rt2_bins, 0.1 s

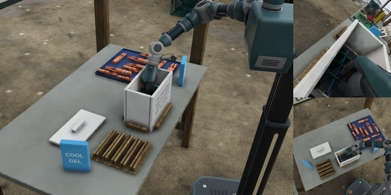R 491 -185 125, -3 -7 -100, 22 97 -8, 0, tips 14 40 125, 23 54 125, 6 53 126, -10 43 56, -22 42 51. Base. Camera 374 1191 1063, 8 -81 -58, -99 -13 4

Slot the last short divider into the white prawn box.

0 128 128 128 128 128 128 255 129 118 132 129 133 129 129 134 131 128 128 128 128 128 128 128 128 128
